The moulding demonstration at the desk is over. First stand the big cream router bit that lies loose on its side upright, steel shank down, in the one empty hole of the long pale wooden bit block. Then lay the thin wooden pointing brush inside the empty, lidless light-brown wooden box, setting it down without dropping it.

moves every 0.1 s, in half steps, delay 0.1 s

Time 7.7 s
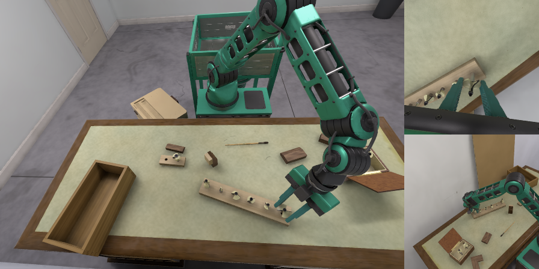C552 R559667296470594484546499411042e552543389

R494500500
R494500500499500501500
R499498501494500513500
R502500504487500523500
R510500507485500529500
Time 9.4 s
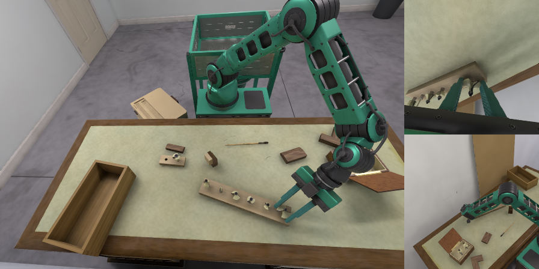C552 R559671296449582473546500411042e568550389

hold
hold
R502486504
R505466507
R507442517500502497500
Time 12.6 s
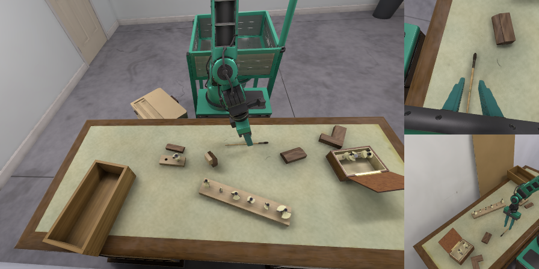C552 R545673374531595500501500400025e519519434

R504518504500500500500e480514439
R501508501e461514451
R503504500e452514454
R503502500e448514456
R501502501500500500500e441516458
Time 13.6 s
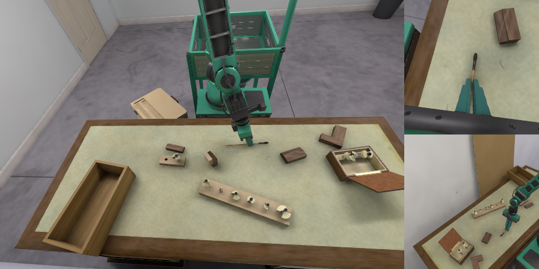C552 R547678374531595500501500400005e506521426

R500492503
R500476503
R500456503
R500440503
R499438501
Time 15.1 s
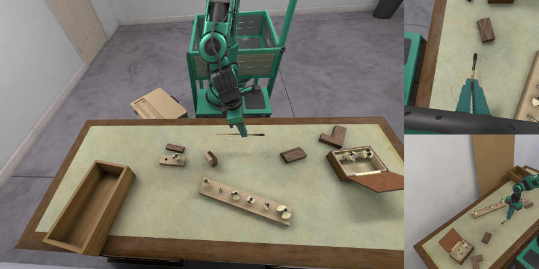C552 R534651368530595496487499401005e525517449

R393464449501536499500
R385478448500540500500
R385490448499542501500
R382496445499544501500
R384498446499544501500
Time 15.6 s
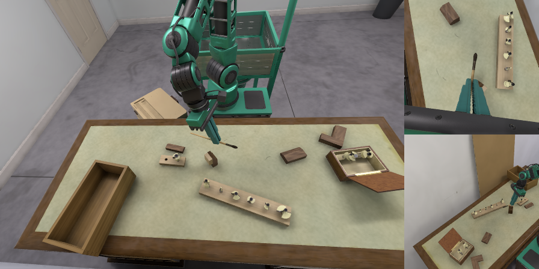C552 R505645354528595486454501411005e517517445

R382498445499546501500
R384498446499548501500e417518452
R384500446499548501500e415520453
R385498448499548501500
R384498446499548501500
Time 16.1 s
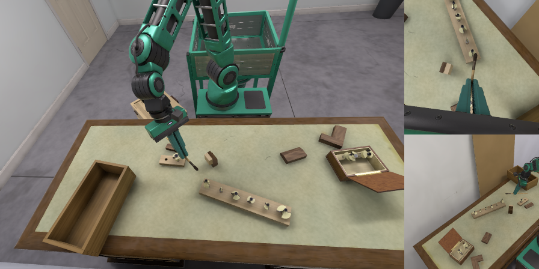C552 R474645340520595476421501439005e500520437

R385496448500546503500
R383496448500548503500
R385498448499546501500
R387498449497544503500
R381498447499546501500
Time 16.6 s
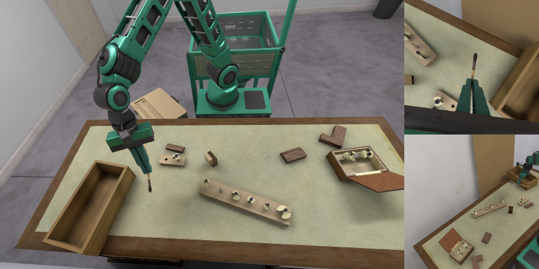C552 R443645326508595470403501477005e485526429

R384498446499544501500
R383498448499542501500
R387498449499538504500
R384502449500536503500
R393510452499532501500
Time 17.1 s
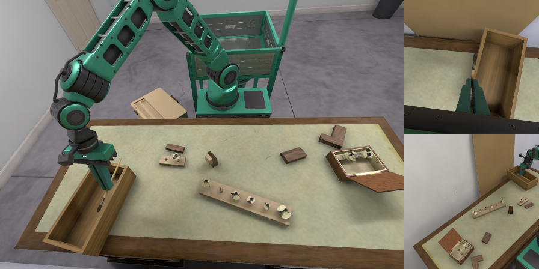C552 R411645313496595470401501515005e469536417

R406542458499528501500
R425574467497522503500
R458598481497512503500
R484602494
R500588500
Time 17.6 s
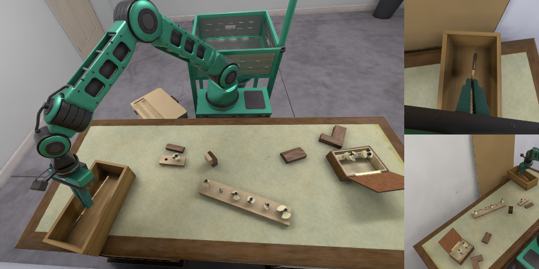C552 R391662304490595471406501534005e455551405

R501568501
R503542503500500500500
R500524503
R500508503
hold
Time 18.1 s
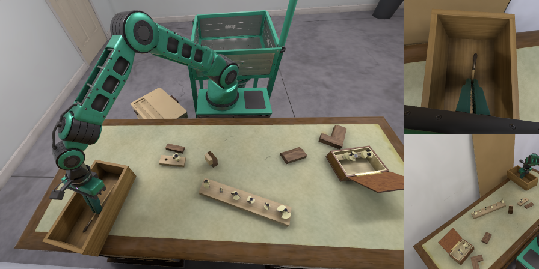C552 R391676304490595471406500534005e451557401

hold
R500500503500500500519
R500498503
hold
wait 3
R500488503
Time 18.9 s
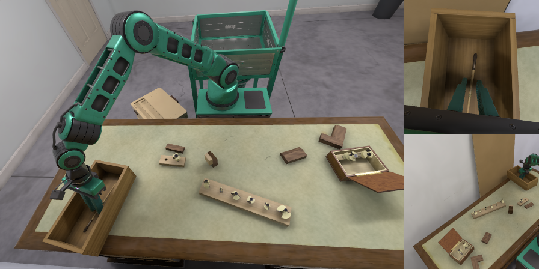C552 R391676304490595471406500534024e451557401

R500470503
R502446504
R502424507
R502408510500500500513
R503404511
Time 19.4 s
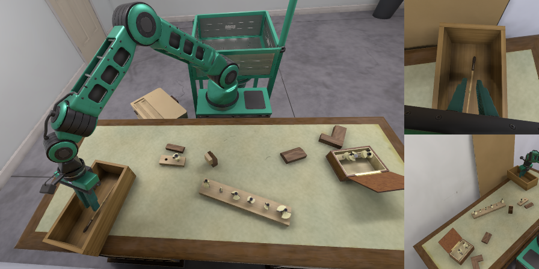C552 R392663305489595471406500534024e454553404

R505416512500500500520
R503432511
R503456508
R502480504
hold
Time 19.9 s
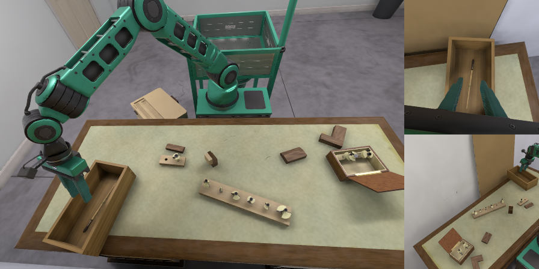C552 R393646307489595471406500534044e459545409

hold
hold
hold
hold
hold
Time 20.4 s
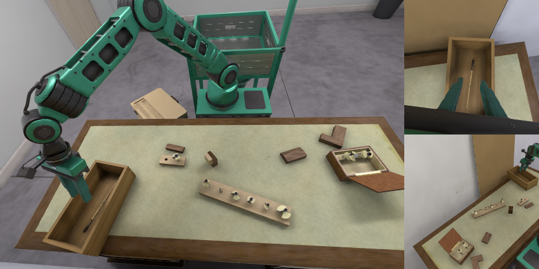C552 R393646307489595471406500534044e459545409

hold
hold
hold
hold
hold
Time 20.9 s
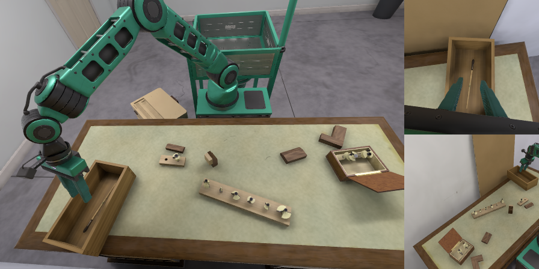C552 R393646307489595471406500534044e459545409

done
